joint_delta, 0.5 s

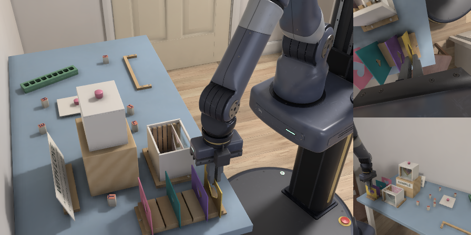R joints -15 40 95 0 44 -56, 474 109 96, 0 0 -100, -95 32 0, 6. Torso joints 507. Camera 974 644 862, -46 -63 -62, -80 59 -1

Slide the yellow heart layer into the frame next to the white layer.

R500483497500520500494
